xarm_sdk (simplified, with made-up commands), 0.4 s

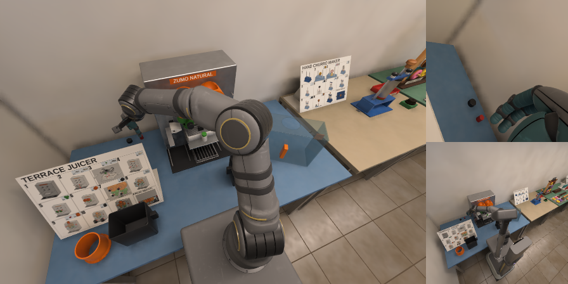R 529 253 322, 1 0 -100, 90 43 1, 46, tips 13 10 104, 18 69 105, 3 68 105. Base. Camera 12 133 786, 60 -23 -77, -35 -93 0
arm.set_servo_cartesian([528.5, 252.7, 322.0, 179.7, 0.1, 115.3])
arm.set_gripper_position(481)
arm.move_thumb(12.5, 10.2, 104.3)
arm.move_index(18.0, 68.5, 105.2)
arm.move_middle(3.2, 68.4, 105.3)
base.move(0.0, 0.0, 0.0)

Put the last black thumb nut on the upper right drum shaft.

arm.set_servo_cartesian([528.9, 252.1, 322.0, 179.6, 0.1, 115.3])
arm.set_gripper_position(485)
arm.move_thumb(12.6, 10.4, 104.3)
arm.move_index(17.2, 68.5, 105.2)
arm.move_middle(3.9, 68.3, 105.3)
base.move(34.1, 56.8, 0.2)
